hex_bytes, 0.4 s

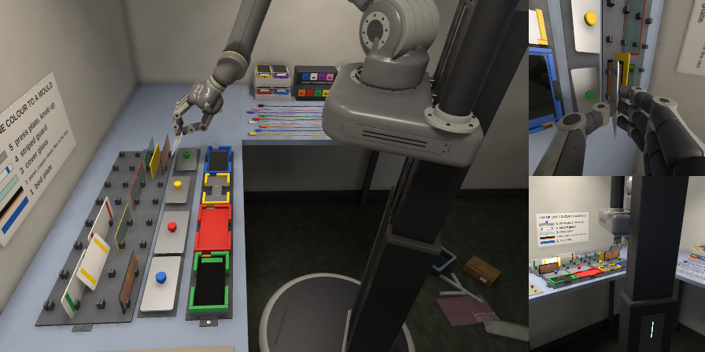R -245 563 1024, -61 79 -4, -79 -61 -6, 0, tips 0 -11 176, 30 9 178, 0 9 179, -30 10 178. Base. Camera 712, 2 59 80, 100 -4 0

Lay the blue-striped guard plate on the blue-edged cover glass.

8223CC6E95C37F2815FFF800800800800800800800800800800800800800800800
